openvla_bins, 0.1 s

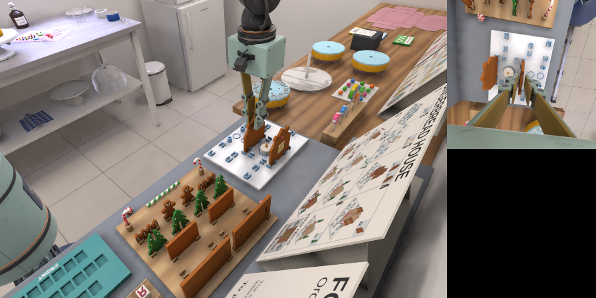R 92 -88 801, 6 74 67, -74 -42 52, 18. Base. Camera 1494, -6 -74 -67

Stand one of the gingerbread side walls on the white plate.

128 124 124 128 128 128 25 128 128 128
